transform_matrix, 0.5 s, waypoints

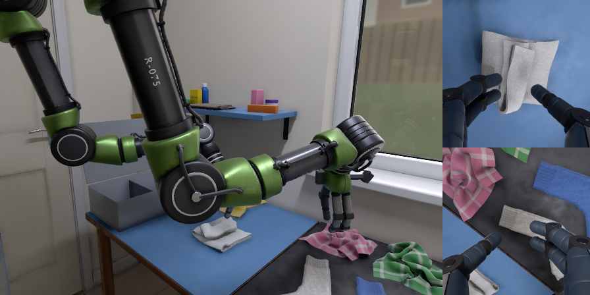R 526 -390 147, 9 0 -100, -70 -71 -7, 35, tips 0 -26 146, 12 26 147, -12 25 147. L 475 -72 89, 8 0 -100, -9 -100 0, 37, tips 0 28 145, 12 -26 147, -12 -27 147. Base. Camera -126 -588 467, 74 64 -22, 65 -76 1
right matrix: 0.705 -0.704 0.089 0.526 -0.707 -0.707 0.005 -0.390 0.059 -0.066 -0.996 0.147; gripper: 0.035; thumb: 0.000 -0.026 0.146; index: 0.012 0.026 0.147; middle: -0.012 0.025 0.147
left matrix: 0.993 -0.086 0.081 0.475 -0.086 -0.996 -0.003 -0.072 0.080 -0.004 -0.997 0.089; gripper: 0.037; thumb: 0.000 0.028 0.145; index: 0.012 -0.026 0.147; middle: -0.012 -0.027 0.147
base: 0.000 0.000 0.000

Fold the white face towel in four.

right matrix: 0.705 -0.704 0.088 0.526 -0.707 -0.707 0.004 -0.390 0.059 -0.066 -0.996 0.147; thumb: 0.000 -0.027 0.146
left matrix: 0.996 -0.084 0.000 0.492 -0.084 -0.995 -0.050 -0.053 0.004 0.050 -0.999 0.038; thumb: 0.000 0.028 0.146; index: 0.012 -0.027 0.147
